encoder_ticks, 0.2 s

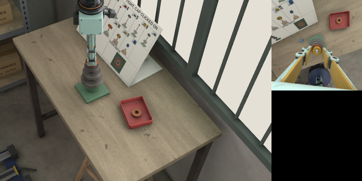R joints 18 41 90 0 48 -169, 834 -259 214, 0 0 -100, -48 -88 0, 44. Torso joints 161. Camera 309 -1225 1379, 39 49 -78, 84 -54 7
2250,2516,3076,2046,2599,128,44,161

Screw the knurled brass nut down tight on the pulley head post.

2250,2516,3076,2046,2599,128,4,161
